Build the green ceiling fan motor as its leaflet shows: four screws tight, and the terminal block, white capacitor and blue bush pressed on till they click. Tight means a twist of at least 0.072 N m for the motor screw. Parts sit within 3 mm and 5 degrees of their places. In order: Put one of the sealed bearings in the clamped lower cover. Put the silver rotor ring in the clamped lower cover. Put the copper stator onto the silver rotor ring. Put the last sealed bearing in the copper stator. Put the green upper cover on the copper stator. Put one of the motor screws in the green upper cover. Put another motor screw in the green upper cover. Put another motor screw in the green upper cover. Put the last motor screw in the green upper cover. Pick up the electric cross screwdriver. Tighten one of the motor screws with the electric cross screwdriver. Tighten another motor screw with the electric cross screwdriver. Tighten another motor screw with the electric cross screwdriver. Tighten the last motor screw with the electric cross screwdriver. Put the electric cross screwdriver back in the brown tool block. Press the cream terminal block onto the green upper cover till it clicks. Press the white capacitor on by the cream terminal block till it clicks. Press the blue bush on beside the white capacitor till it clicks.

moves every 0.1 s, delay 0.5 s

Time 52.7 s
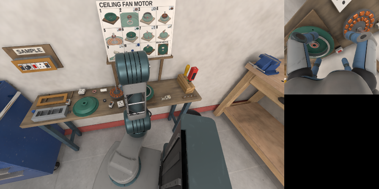C548 R477645404497595531460470587109t500438658i565500658m500565657r435500658e492548322 E422548

R474497495502485496500t500506500i488500500m500488500r513500500
R480497496502489497500t500504500i494500500m500495500r506500500
R486498497501492498500i496500500m500495500r506500500
R491499499501495498500t500506498i494500498m500493498r507500498
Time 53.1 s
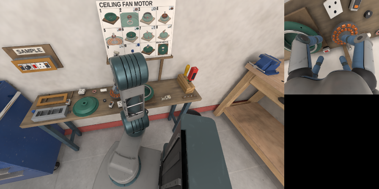C548 R463643402494592539437467570080t500452658i551500658m500552658r448500658e490548318 E422548

R496500500t500501500i498500500m500497500r502500500
Rt500499500
hold
Rm500501500r499500500
